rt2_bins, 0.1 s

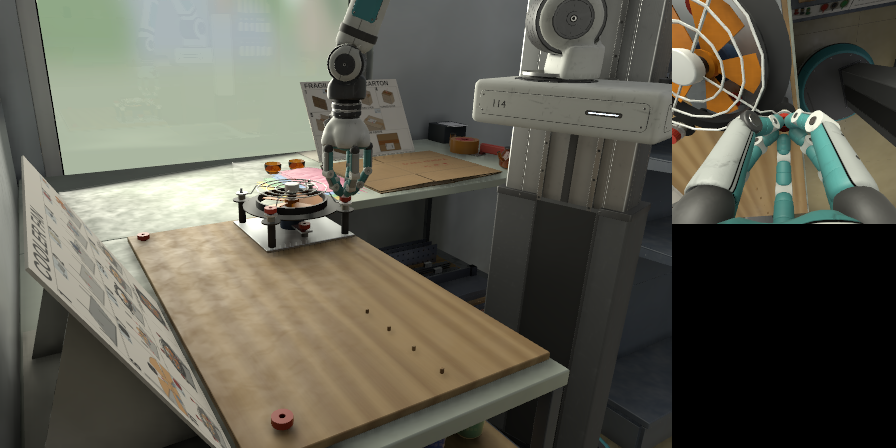R 298 -311 941, 0 0 -100, -22 98 0, 12, tips 0 -14 147, 14 -5 147, 8 11 147, -9 11 146, -14 -4 147. Base. Camera 1072 445 1243, -66 -67 -33, -71 70 1

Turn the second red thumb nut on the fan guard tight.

0 128 128 124 128 128 131 235 128 128 128 128 128 128 128 128 128 128 128 128 128 128 128 128 128 128
